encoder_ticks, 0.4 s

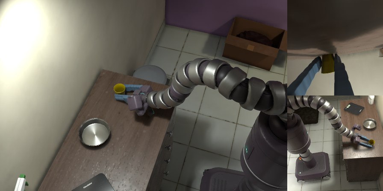R joints -13 28 23 21 -17 -17 -1, 786 -178 24, 86 -23 -46, 26 96 0, 51. Torso joints 282. Camera 405 745 1409, 15 -56 -81, -97 -22 -2
1897,2365,2309,2284,1854,1858,2036,51,282

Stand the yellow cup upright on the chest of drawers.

1897,2340,2329,2300,1853,1858,1967,50,282
